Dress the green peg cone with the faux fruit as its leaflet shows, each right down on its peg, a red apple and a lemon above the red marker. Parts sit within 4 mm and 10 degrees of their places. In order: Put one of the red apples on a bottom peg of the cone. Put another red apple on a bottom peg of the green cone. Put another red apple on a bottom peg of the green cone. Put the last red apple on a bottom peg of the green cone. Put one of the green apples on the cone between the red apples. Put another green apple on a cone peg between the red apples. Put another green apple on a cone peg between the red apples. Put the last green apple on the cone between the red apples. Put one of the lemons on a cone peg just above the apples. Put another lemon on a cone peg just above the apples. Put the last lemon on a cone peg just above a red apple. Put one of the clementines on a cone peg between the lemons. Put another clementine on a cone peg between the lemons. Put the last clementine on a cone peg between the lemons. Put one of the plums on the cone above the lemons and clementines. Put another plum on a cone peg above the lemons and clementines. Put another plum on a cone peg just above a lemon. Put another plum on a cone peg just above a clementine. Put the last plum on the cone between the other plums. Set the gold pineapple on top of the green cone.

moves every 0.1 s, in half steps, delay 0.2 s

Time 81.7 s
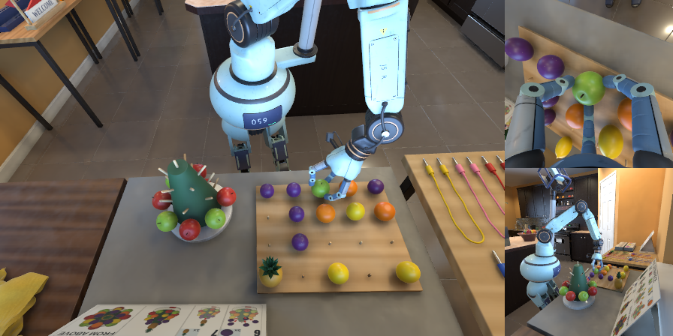C553 R542653348460592494590538479047t500468646i527516646m473516646e539519381

R498478501t500518493i477486489m524486488
R496460500498502501500m523486489
R482454504494506506500t500517494i478487490
R462456511488508512500t500516494i479488490m522487489
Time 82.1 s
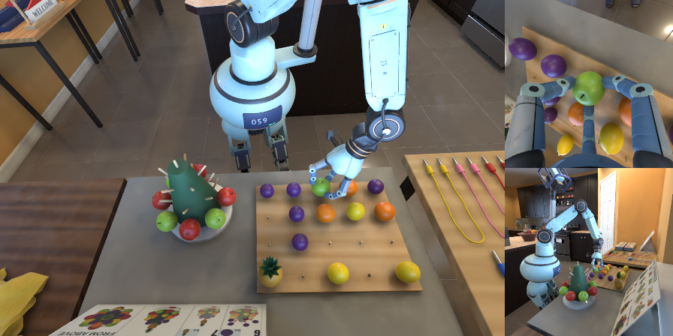C553 R542649348460591494590538479045t500469645i526515646m474515646e538516383

R442458517482512516500
R425460520478516518500
R412464521475516520500m522487490
R404472523473516521500
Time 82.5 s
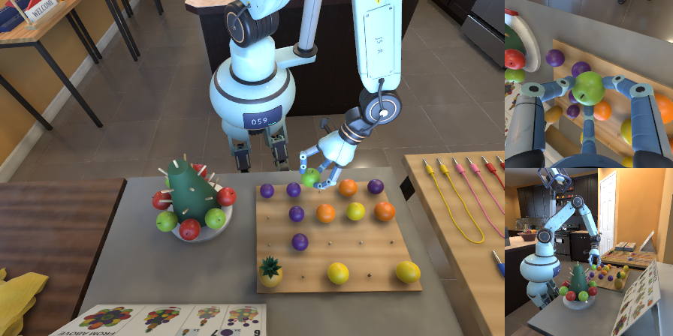C553 R529639351450586487583543466045t500469646i526515646m474515646e533509388

R401480526472516519500
R396486526472514519500
R397492523475514520500
R396496521475514520500
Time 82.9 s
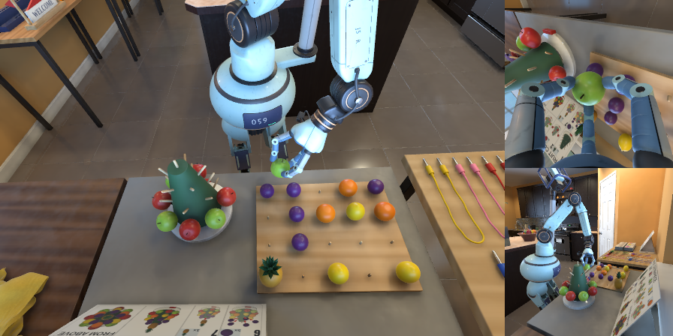C553 R507634356437574476572545447045t500469646i526515646m473515646e529505389

R395500520472514519500
R398502518473512517500
R409506511476512515500
R422512506478512514500
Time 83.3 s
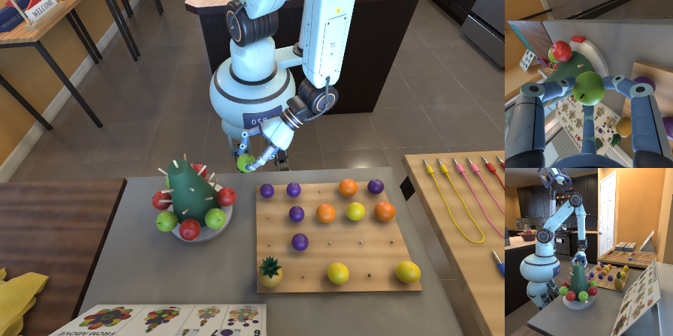C553 R487633359426561470562542434045t500469646i526515646m473515646e527508385

R445520494485508509500
R465524489
R483516492
R495504499498500501500
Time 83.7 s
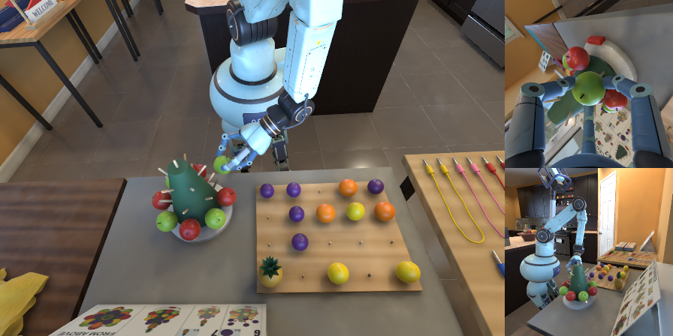C553 R471637359420551468554537424045t500469646i526515646m473515646e522518372

R500500500
hold
hold
R501504497
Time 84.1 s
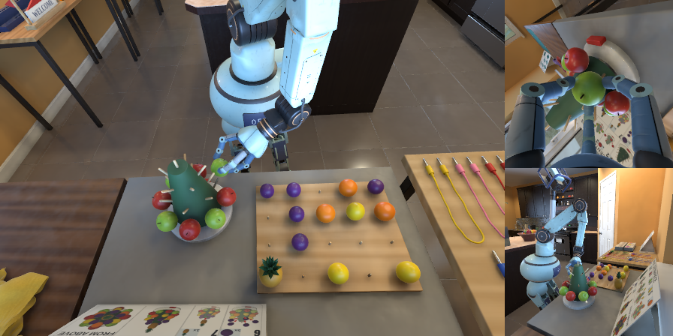C553 R470637358420550468554536424045t500469646i526515646m473515646e522519372

R502508496
R501510495
R501510495
R501510495
R499508494
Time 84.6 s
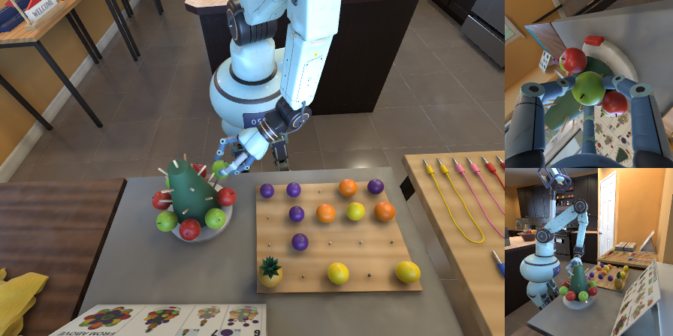C553 R471639357420550468554536424045t500469646i526515646m473515646e523522370

R495508496
R494508494
R493508493
R494508494
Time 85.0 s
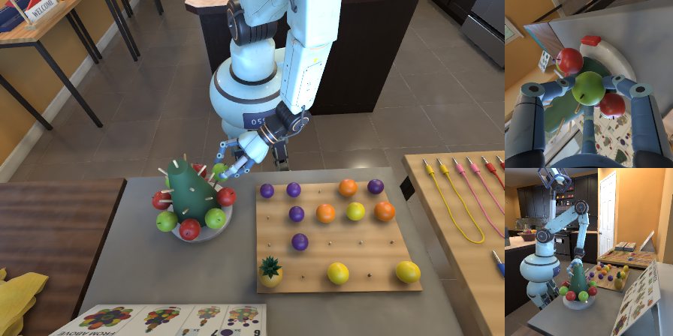C553 R470641356420550468554537424045t500469646i526515646m474515646e522523369

R496506493
R496508493
R494508494
R493508493
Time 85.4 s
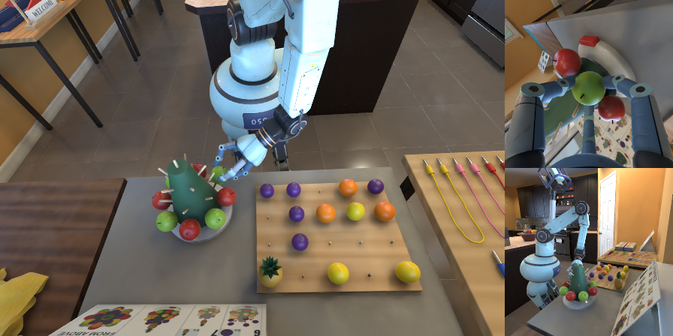C553 R469643355420550468554536424045t500469646i526515646m474515646e522525368

R494508494
R496508493m521486489
R497504495
hold
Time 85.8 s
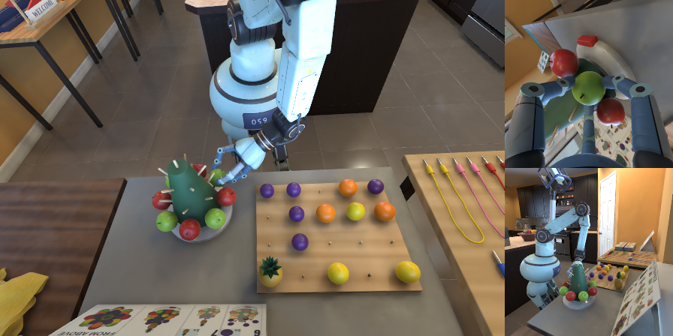C553 R468644354420550468554536424045t500469646i526515646m474515646e520527366

Rt500518494i477489490m523486489
hold
R500500500
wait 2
R499500498
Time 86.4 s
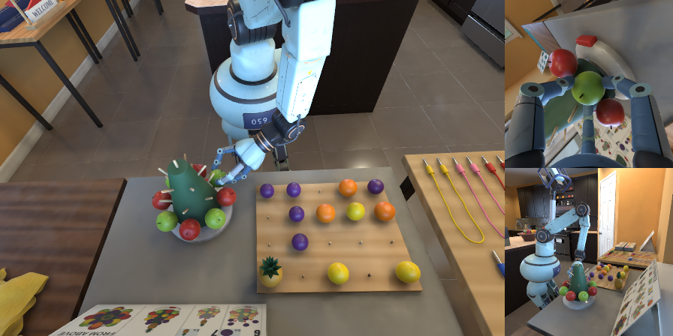C553 R468645354420550468554536424045t500468646i525515645m473514646e520527366

R500500500
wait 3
Rt500519493i478487489m524486488
Rt500510497i488493496m513493495
Rt500499500i499500500m501500500
Rt500498500i502501500m498501500
Rt500496500i503502500m497502500
Rt500495500i505504500m495503500
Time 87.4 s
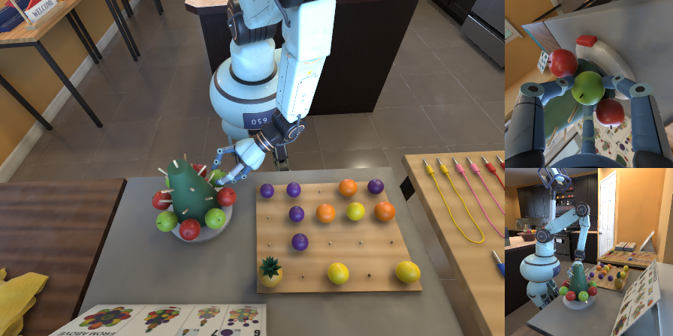C553 R468645354420550467554536424048t500466646i527515646m472515646e520527366

Rt500495500i506504500m495504500
Rt500498501i504503501
hold
R509494504
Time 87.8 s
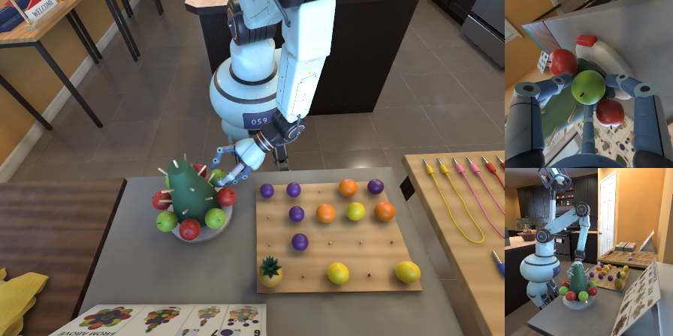C553 R468645354420550467554536424060t500461646i533519646m467519646e520527366

R527484509m500500501
R545474508499500498500
R561466500498502497500
R573464486498504492500
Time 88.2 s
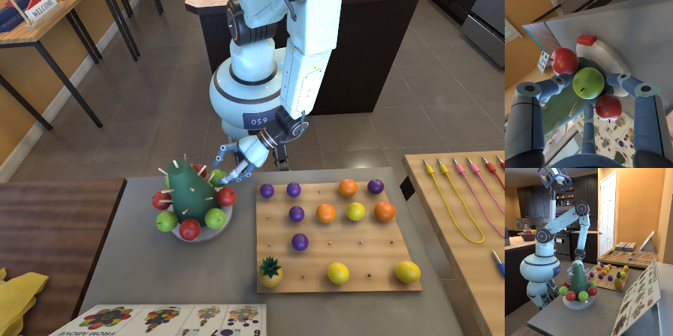C553 R473642355420550467554536424061t500462647i533520647m466519647e524523370

R583468468497504488500
R591472454498506485500
R594478447498506482500
R592484444500504481500
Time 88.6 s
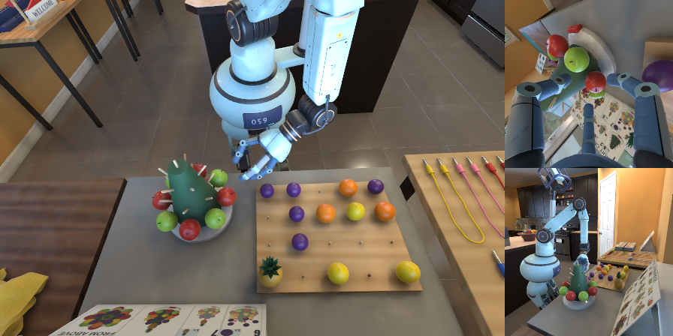C553 R492634349423556469554530421061t500462647i533520647m466519647e530514380

R591490442501504483500
R591494442503504482500
R592496439502504480500
R592498439502504480500
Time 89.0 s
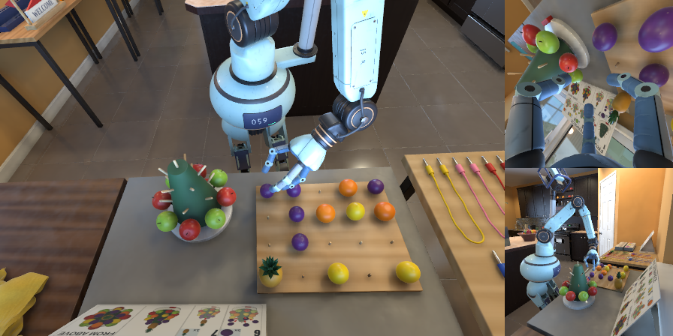C553 R512632337431567473554524419061t500462647i533520647m466519647e532512383

R589502439504504479500
R588502437504504479500
R588502437504502479500
R591504437504502479500
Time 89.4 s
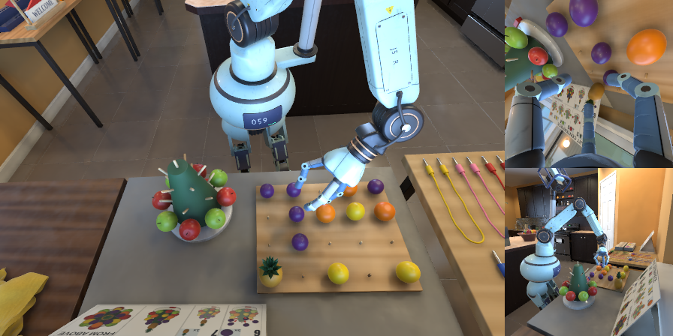C553 R532632324441577477554517418061t500462647i533520647m466519647e536516381

R589506439504502479500
R588506437503502477500
R586506438503502477500
R585506439503500475500
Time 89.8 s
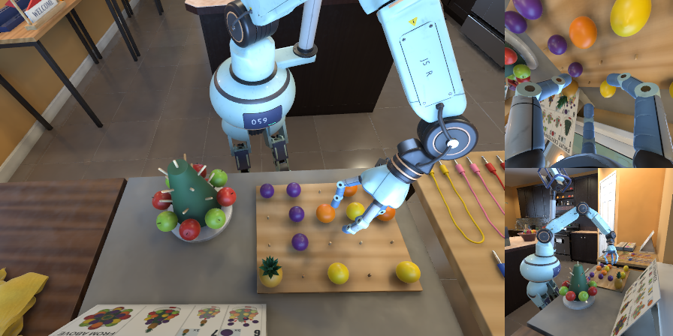C553 R553633310453586481555511417061t500462647i533520647m466519647e540526376

R587508435501500471500
R582508438501502471500
R574510445502502468500
R560514456501502471500
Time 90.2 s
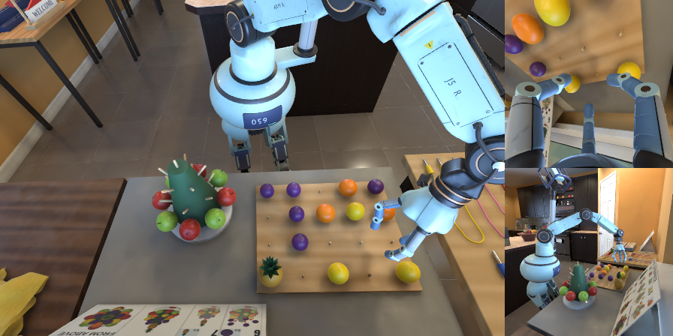C553 R572634297471594484555503417061t500462647i533520647m466519647e544539371

R538518467499500479500
R518518480500500488500
R506510491
hold
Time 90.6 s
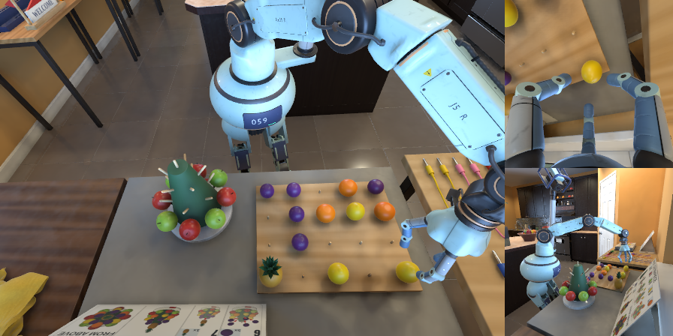C553 R583638290486598485555495416061t500462647i533520647m466519647e545548367

hold
hold
R497520499
R495540499
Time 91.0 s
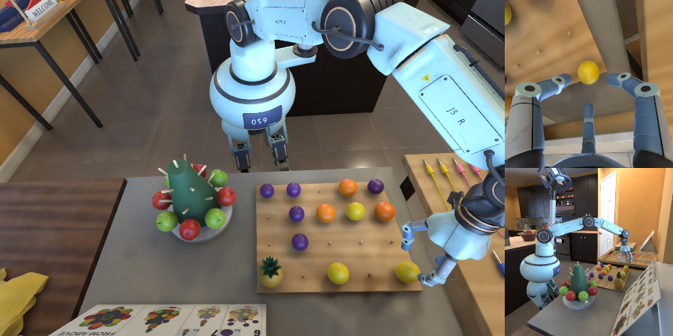C553 R583638290487598485554495416061t500462647i533520647m466519647e545549367

R494550494
R493552493
R494544494
R495530496
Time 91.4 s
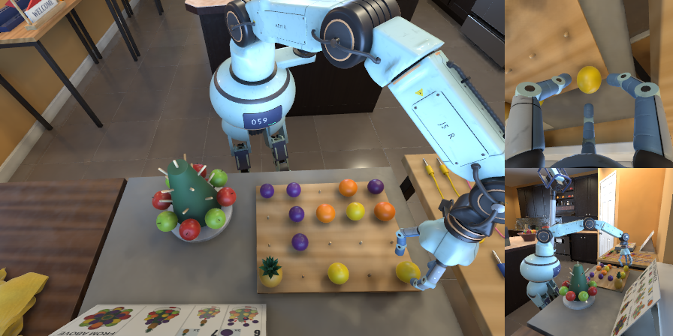C553 R582648289486598485554495416061t500462647i533520647m466519647e545555365

R499514498
hold
R500500500
hold
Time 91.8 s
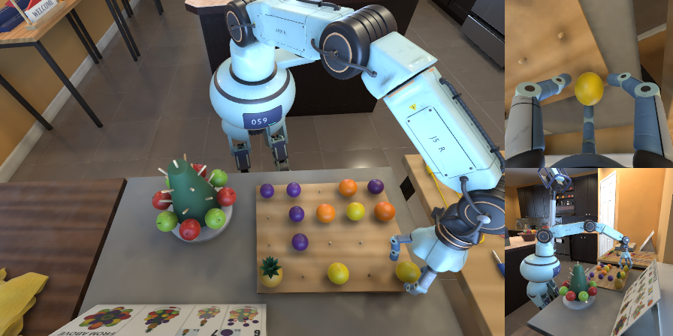C553 R581652288486598485554495416061t500462647i533520647m466519647e545558365

Rt500507500i495496500m506497500
Rt500503499i497498499m504498499
Rt500512496i485491495m516491495
Rt500505500i496497500m505497500
Ri498499501m503499501
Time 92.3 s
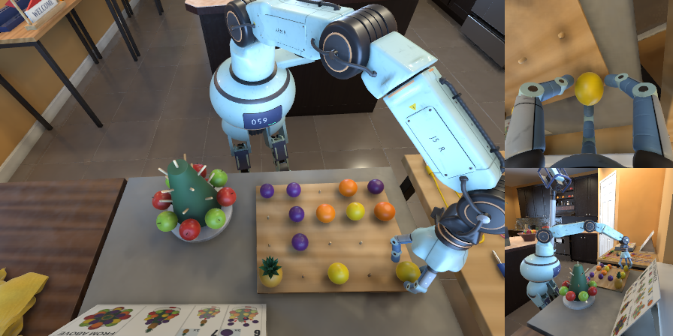C553 R581652288486598485554494416052t500466646i530517646m471517646e545558365

Rt500501500i496498499m504498499
Rt500512495i482490492m518490492
Rt500522490i471484484m529483483
R500496500t500523489i470483482m530483482
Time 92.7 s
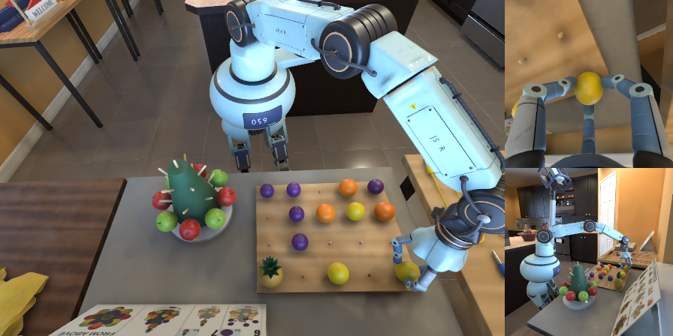C553 R581652288487598485554494416040t500472645i525514645m476513645e545558365

R498478501
R495458499i471485483m529485483
R481450493503502501500t500521491i472485484
R462450488504506500500t500520491m528485484
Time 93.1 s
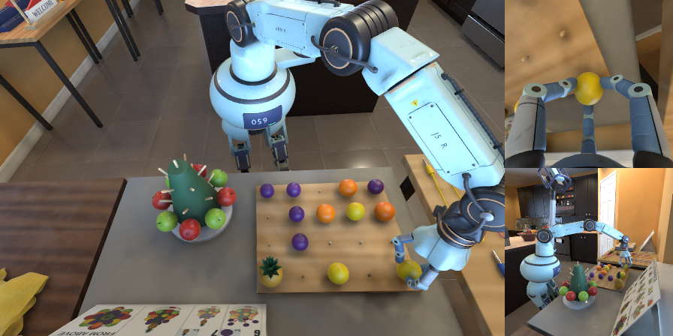C553 R581647288487598485555494416037t500473645i524513645m477512645e545554365

R439452481507510500500
R420452476512512500500
R407456475513512499500
R403464475513512499500
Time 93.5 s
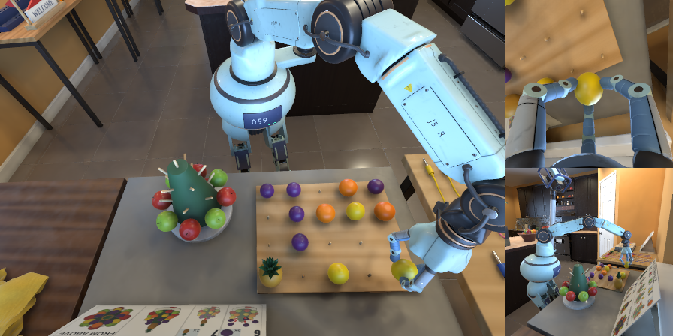C553 R571638285486598490550498413038t500473645i524513645m477513645e540549364

R401466476511514498500
R398468478511514498500
R397470481511512498500
R396474484510512496500
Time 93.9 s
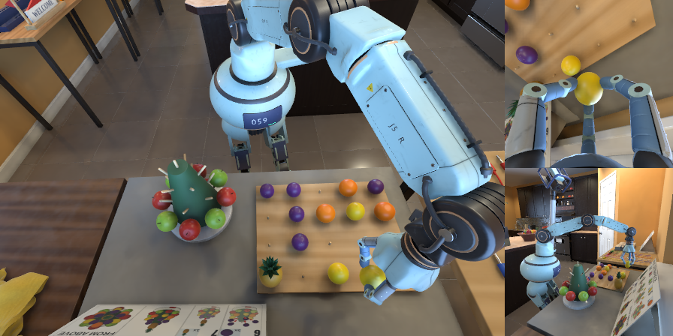C553 R549630280487599500541505409038t500473645i524513645m477513645e529546359

R397476485510512496500
R395478489510510496500
R393480493508510498500
R395480496507512496500
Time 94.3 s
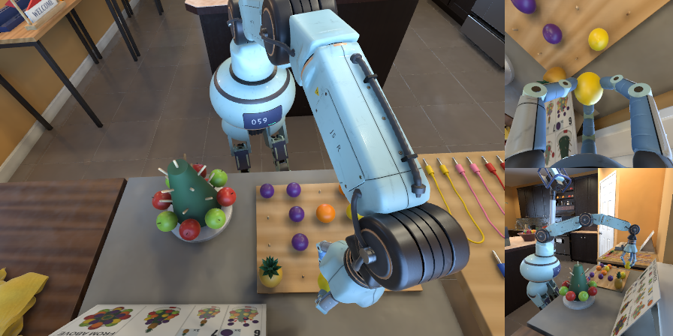C553 R523623277491599509532511406038t500473645i524513645m477513645e513545355

R393480502509512495500
R392484507510512494500
R393486509509512495500
R396488514509510495500
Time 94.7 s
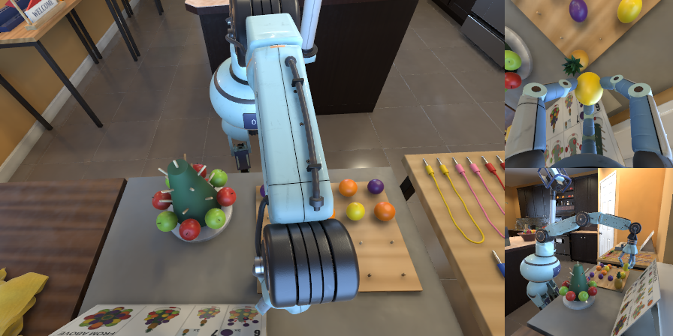C553 R500619277496599516525516404038t500473645i524513645m477513645e500545353

R393488521510510494500
R395490527509512492500
R395492531509512492500
R400492536511510491500
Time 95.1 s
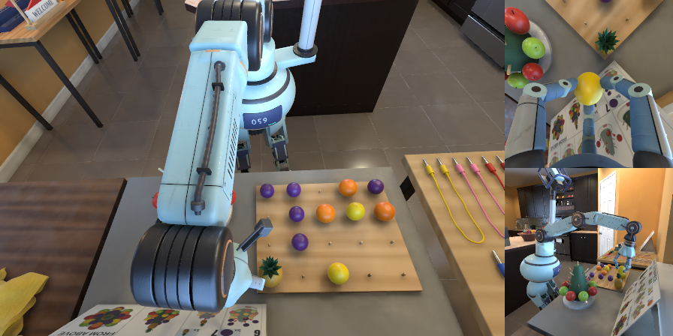C553 R477617282503597522517521404038t500473645i524513645m477513645e486546354

R401494542510510489500
R400496547509512488500
R406498553511512487500
R407500559511512487500
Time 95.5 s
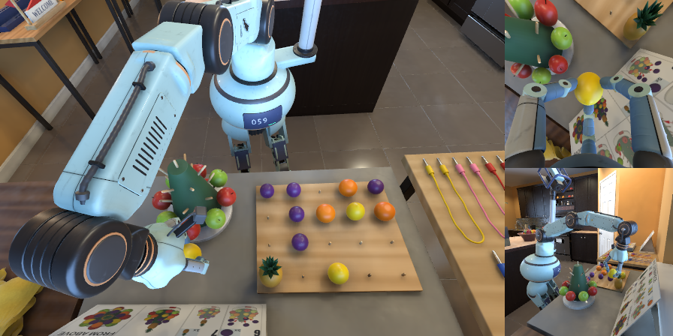C553 R455615291514595528511526404038t500473645i524513645m477513645e472546356

R413504565509510485500i472486484m528486484
R416506570510512482500
R423510573510512482500
R431514575509512480500
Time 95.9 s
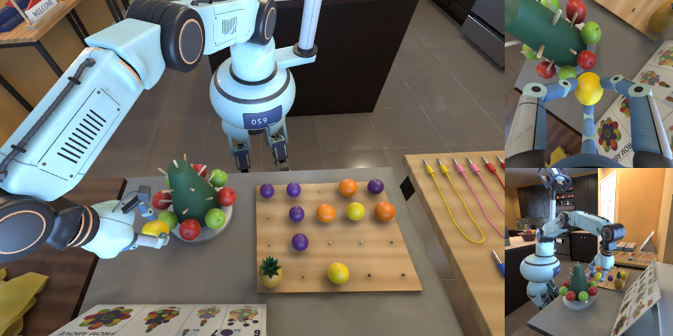C553 R436615305528590533507532406038t500473645i524513645m477513645e458547361

R450516568506510482500
R468520559505508485500
R491524543505506492500
R508526525
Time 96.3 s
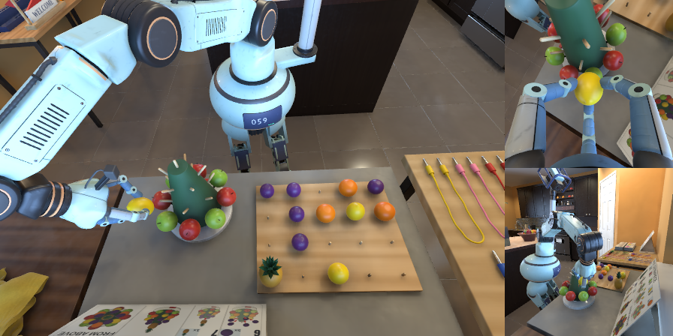C553 R426618319541585534504536407038t500473645i524513645m477513645e450546366

R510516513502500499500
hold
hold
hold
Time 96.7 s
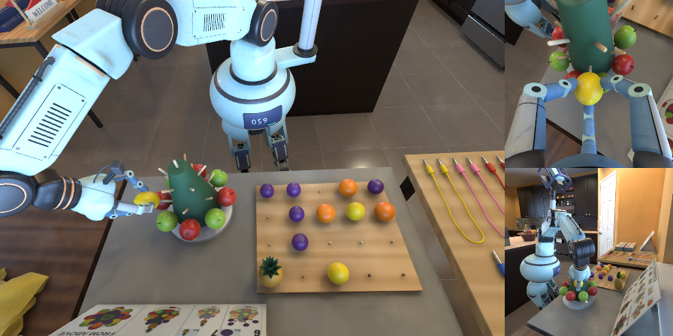C553 R426623324544583535503537407038t500473645i524513645m477513645e448543368

hold
R504500502
R507502503
R507506503
R508508505
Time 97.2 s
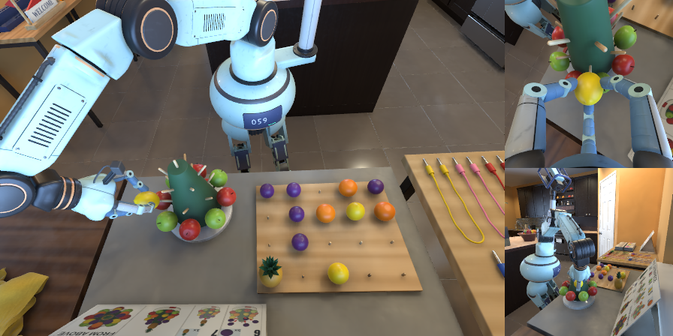C553 R426623324544583535503538407038t500473645i524513645m477513645e448543368

R508508505
R507508503
R507508503
R508506505
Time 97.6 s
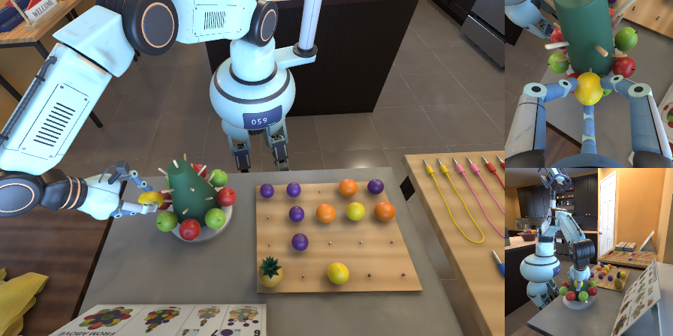C553 R428624325544583535503538407038t500473645i524513645m477513645e449541368

R508508505
R508508505
R507508503
R505508504
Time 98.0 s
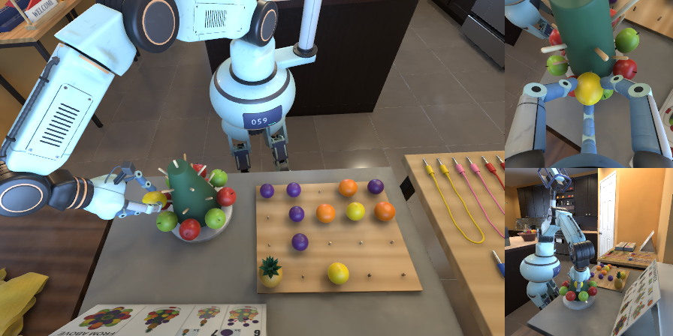C553 R430626326544583535503537407038t500473645i524513645m477513645e450540368

R506508506
R505504504
Rt500519492m529487484
hold
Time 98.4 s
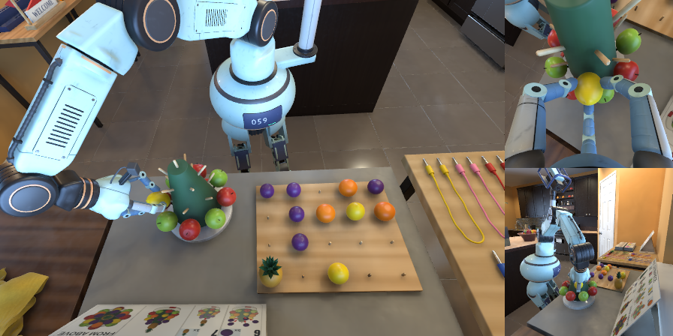C553 R431627326544583535503537407038t500473645i524513645m477513645e451539368

hold
R500500500
hold
hold
hold
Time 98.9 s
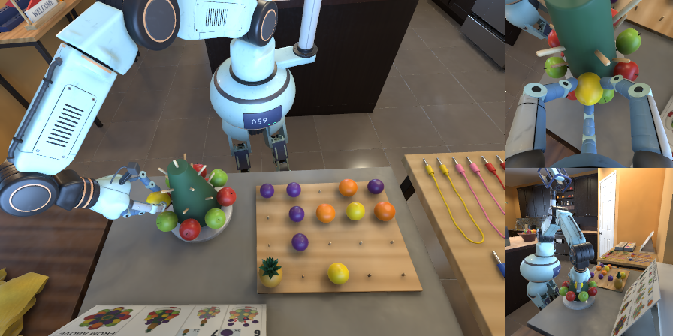C553 R431627326544583535503537407038t500473645i524513645m477513645e450539368

Rt500515494i477488488m522489488
Rt500505498i492496497m508496497
Rt500499500i501500500m499500500
Rt500497500i503501500m498501500
Rt500495500i504502500m497502500
hold
Rt500499500
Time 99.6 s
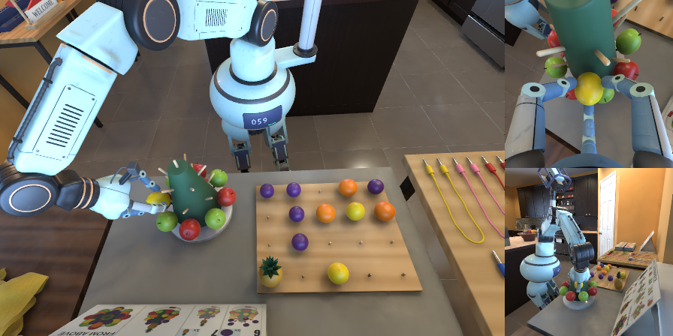C553 R431627326544583535503538407044t500470645i527515645m474514646e450539368

hold
R499496498m498501500
R491482494
R484468486498500501500t500499500
R487462475498500504500t500497501i501501501m498501501
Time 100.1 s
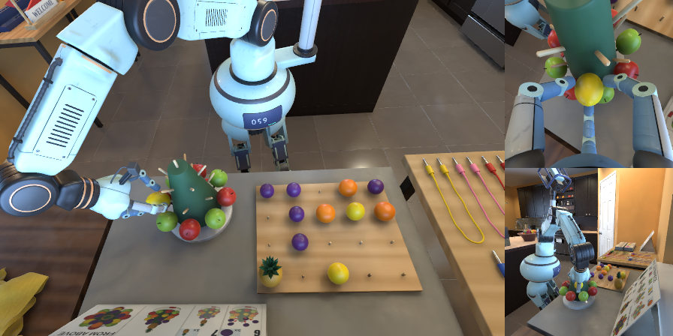C553 R431627326544583535503538407048t500469645i529516645m473516646e450539368

R497462464497498507500i502502501m498501501
R519466451493494511500t500497501m498501501
R540472438491492515500t500498501
R560480433488490519500m499501500
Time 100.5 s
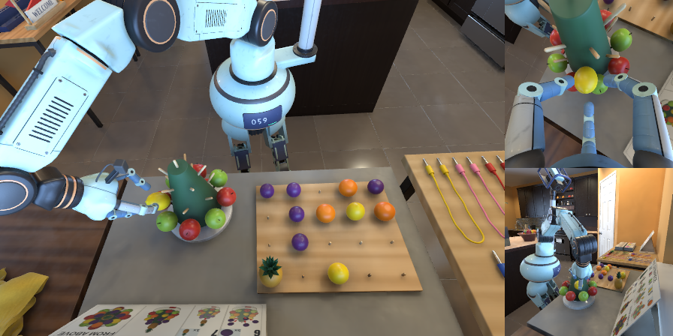C553 R429619320540585534503536407053t500466646i530517646m470517646e452540367

R577486430488490519500
R586492438489490516500
R591498446489490513500
R598502454490490511500
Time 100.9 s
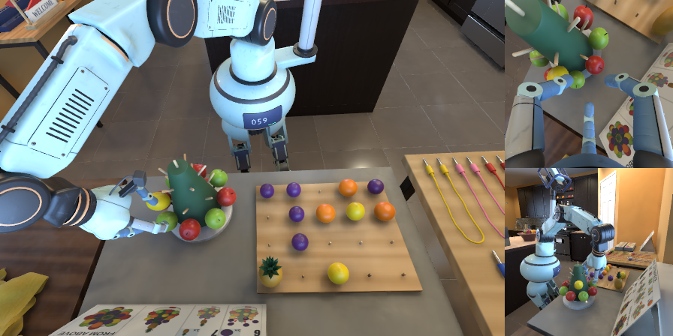C553 R443615305526592529506528404055t500464647i531518646m469518647e465536363

R600506457492490510500
R600508464492490510500
R602510468491490508500
R601510473490490506500
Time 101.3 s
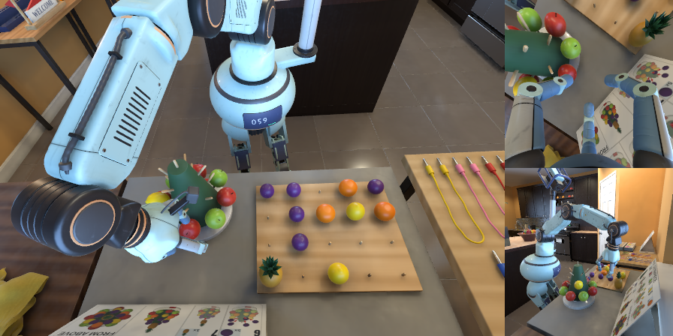C553 R464616295515596524511523403055t500464647i531518646m469518647e479533360

R605512476491490505500
R603514481491490505500
R606516485490490504500
R604518490490490504500
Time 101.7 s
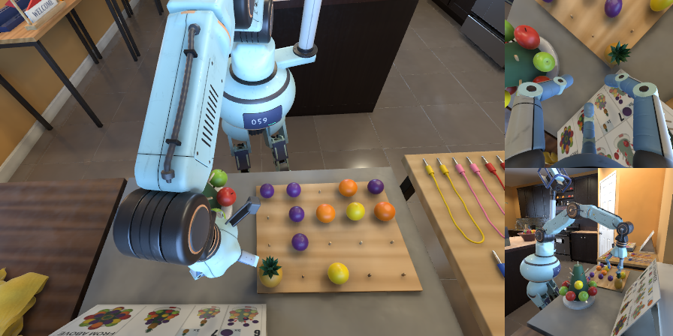C553 R487618289509598519518518403055t500464647i531518646m469518647e492531359

R602518494490490504500
R604522497489490502500
R603524500488490503500
R601528504488490503500
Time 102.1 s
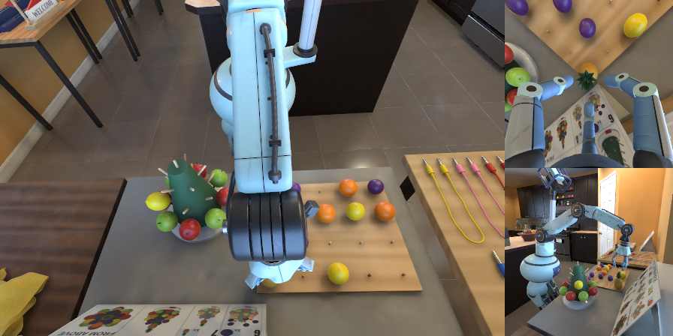C553 R510623287504599513525511404055t500464647i531518646m469518647e504530360

R599532505488490503500
R588538505489490502500
R571542506491492501500
R547542504493494500500
